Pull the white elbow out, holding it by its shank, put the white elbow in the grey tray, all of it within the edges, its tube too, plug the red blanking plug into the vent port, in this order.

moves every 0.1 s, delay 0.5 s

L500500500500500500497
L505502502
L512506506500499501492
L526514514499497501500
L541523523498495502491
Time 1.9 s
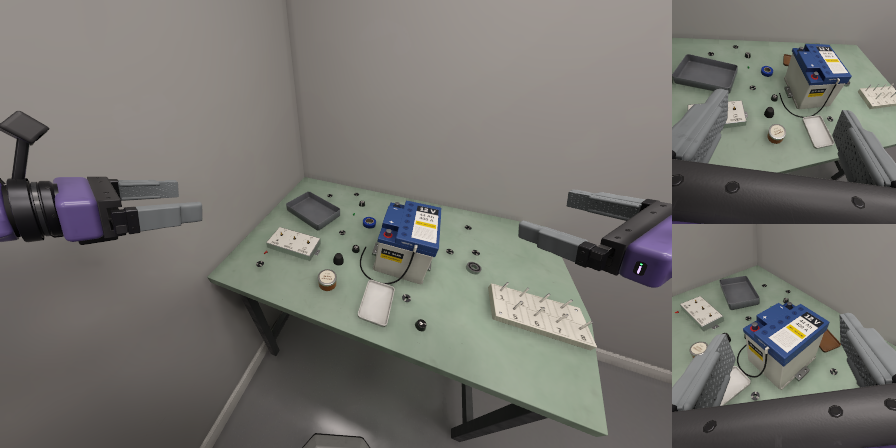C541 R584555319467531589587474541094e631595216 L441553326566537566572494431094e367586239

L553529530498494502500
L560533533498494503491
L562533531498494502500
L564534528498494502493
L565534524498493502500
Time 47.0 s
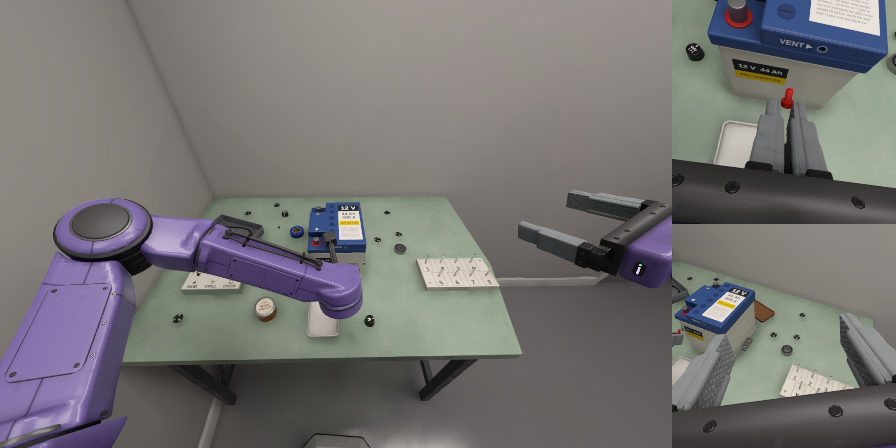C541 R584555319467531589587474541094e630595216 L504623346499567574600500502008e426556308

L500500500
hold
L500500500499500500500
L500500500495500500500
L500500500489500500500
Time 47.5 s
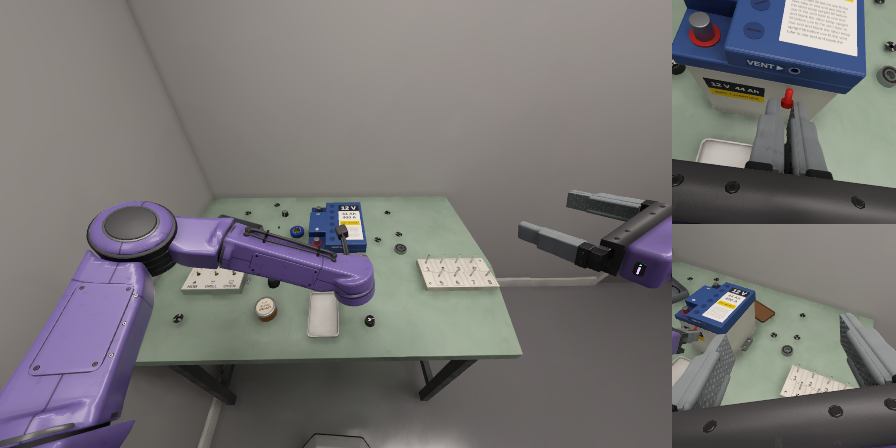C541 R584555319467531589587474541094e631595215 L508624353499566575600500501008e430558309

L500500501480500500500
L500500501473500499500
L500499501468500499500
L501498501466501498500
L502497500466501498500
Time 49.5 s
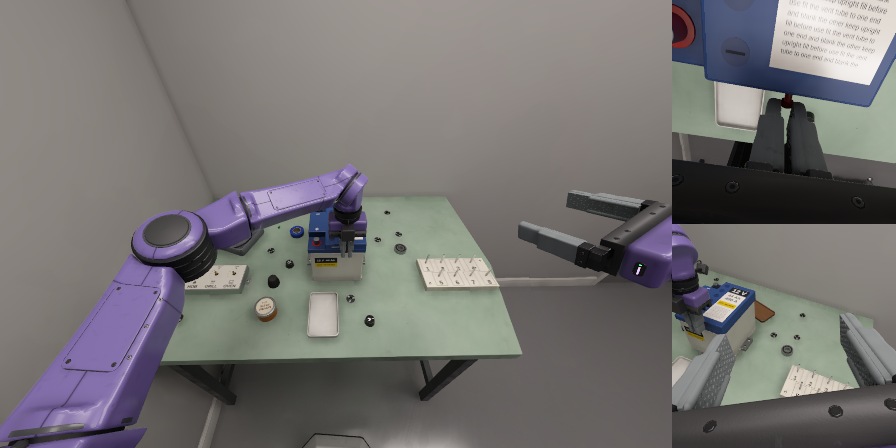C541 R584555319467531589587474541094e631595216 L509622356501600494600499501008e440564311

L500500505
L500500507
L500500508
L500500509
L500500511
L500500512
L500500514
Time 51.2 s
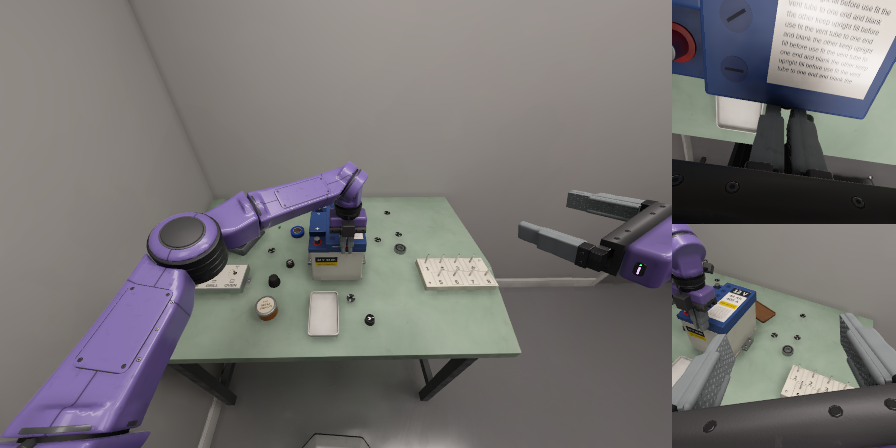C541 R584555319467531589587474541094e631595217 L509622361500600492600500501009e445565313

L500500498
hold
L500499497
hold
hold
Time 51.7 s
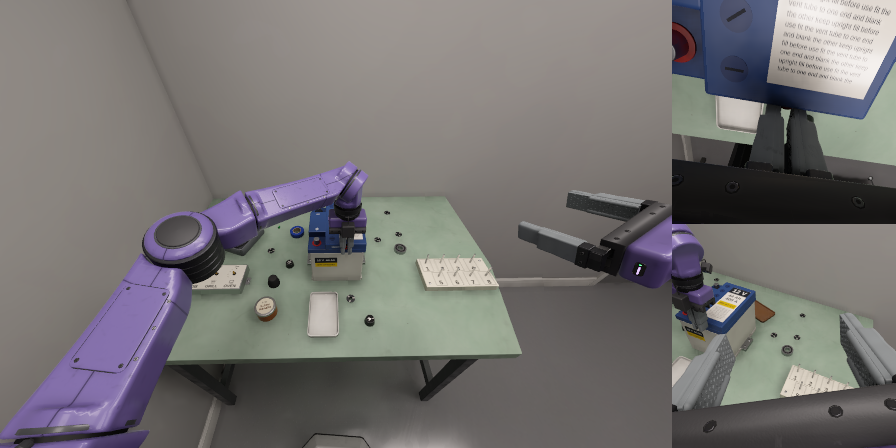C541 R584555319467531589587474541094e631595216 L509622359500600492600500501008e444565311

L500499499500500500500
hold
hold
hold
L500500499
hold
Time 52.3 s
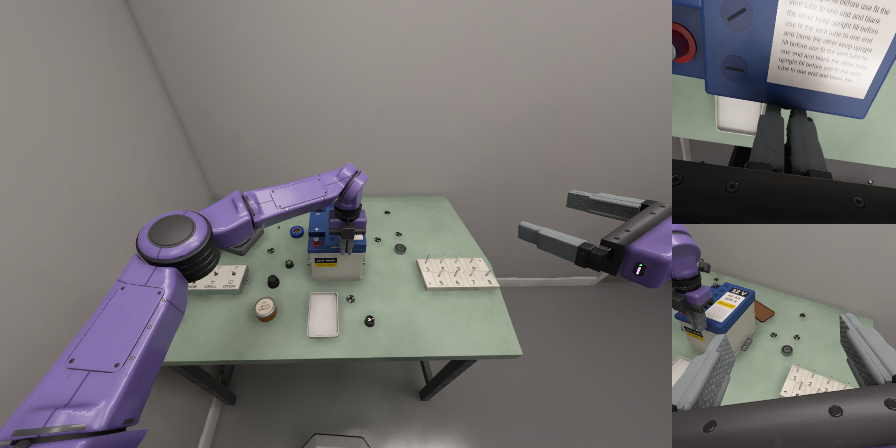C541 R584555319467531589587474541094e630595215 L509622358500600495600500501008e442564310

hold
hold
L500500499500500500516
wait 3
L499500501500500500507
L500499495
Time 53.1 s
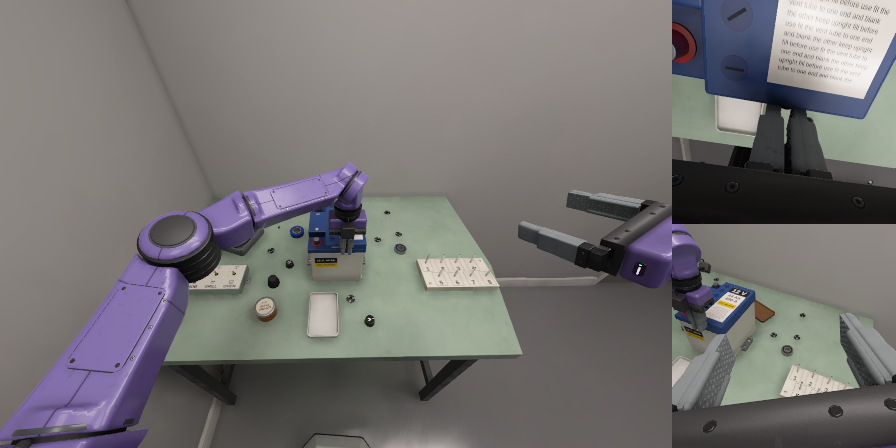C541 R584555319467531589587474541094e631595215 L509622359500600495600500501008e442564311

L500498486499500500506
L501496480504500500500
L500495480511500500505
L500492483520500500500
L500490486527500500506
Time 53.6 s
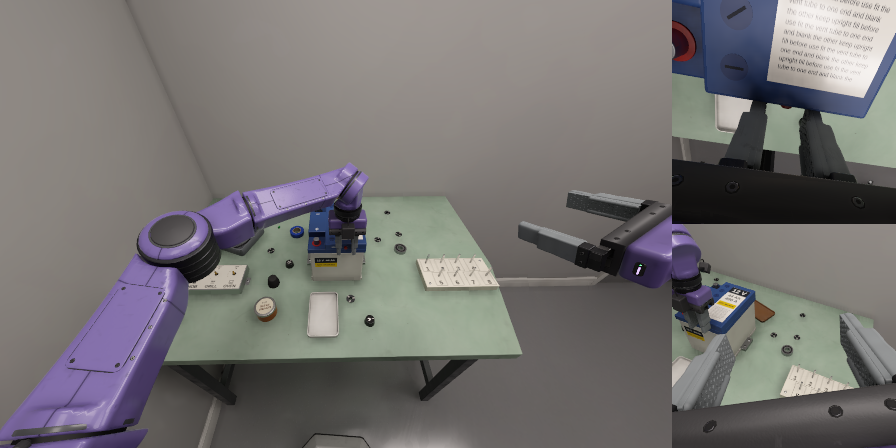C541 R584555319467531589587474541094e631595215 L509622359500600495600500501031e442564311

L500488487531500501500
L500487488533500501505
L500486487534500501500
L500486487534500500505
L501486487533501500500
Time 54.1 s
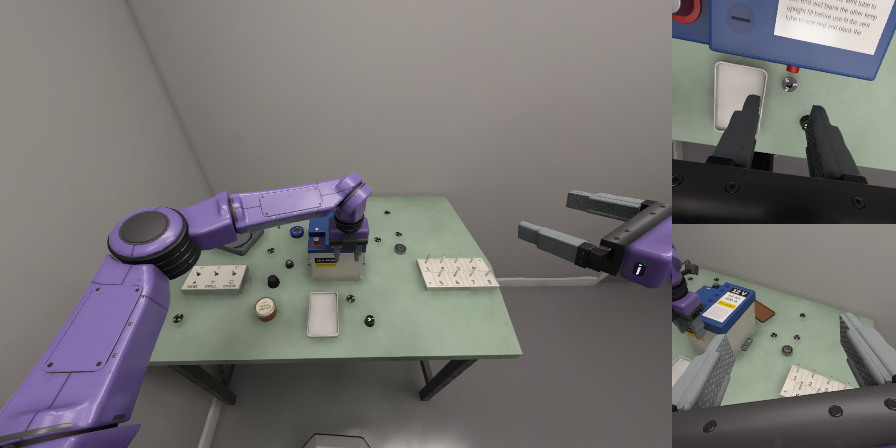C541 R584555319467531589587474541094e631595215 L509620351500599510600500501049e434562310

L501486488531500500500
L500488490525500501500
L500491492518500501500
L500495496510500501500
hold
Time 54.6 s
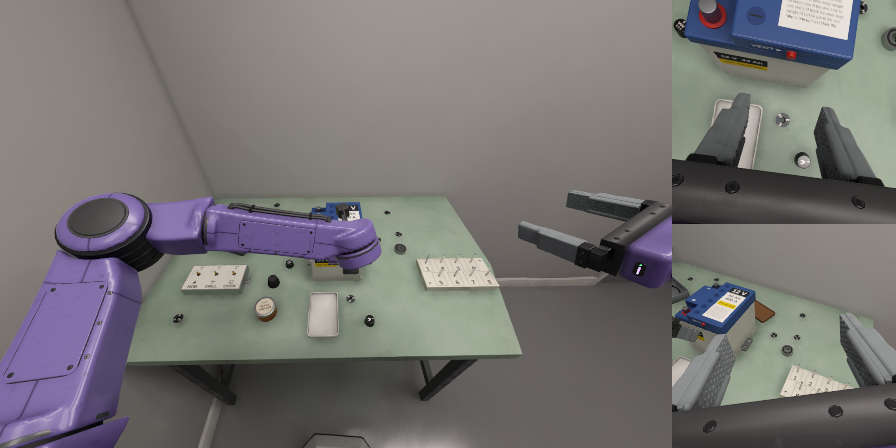C541 R584555319467531589587474541094e631595216 L509615346500581558600500501058e427554307

hold
hold
L500500500500500500500
L500500499
hold
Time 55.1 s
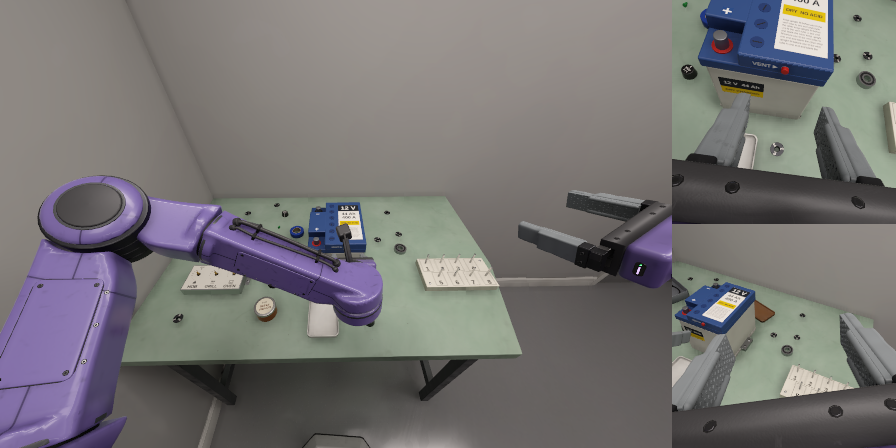C541 R584555319467531589587474541094e630595216 L509610342500560580600500500058e431546305

hold
hold
hold
hold
hold
hold
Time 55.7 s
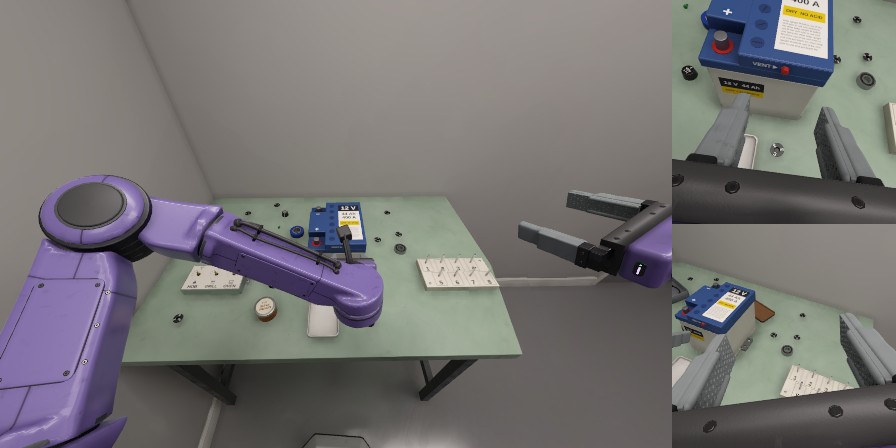C541 R584555319467531589587474541094e630595216 L509610342500559580600500500058e432545304

hold
hold
hold
hold
hold
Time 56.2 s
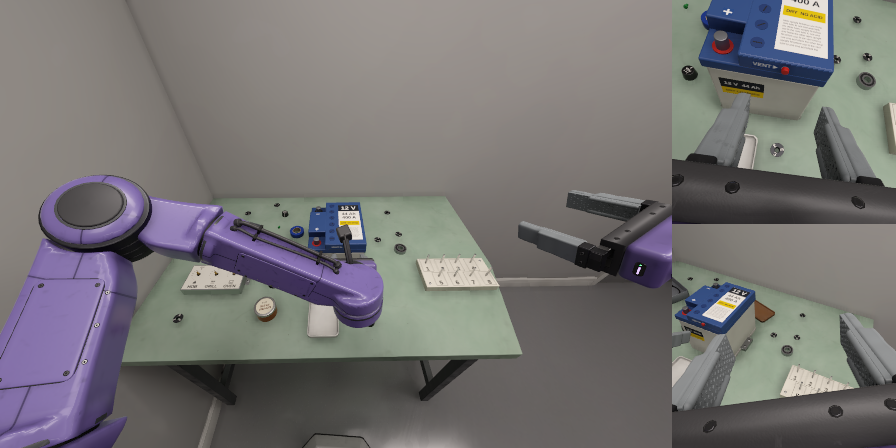C541 R584555319467531589587474541094e631595216 L509610342500559580600500500058e432545304

hold
hold
hold
hold
hold
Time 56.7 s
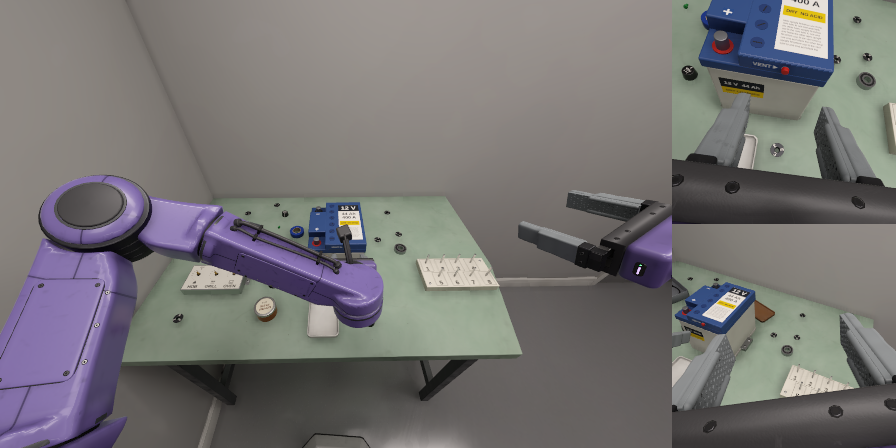C541 R584555319467531589587474541094e631595216 L509610342500559580600500500058e432545304

done
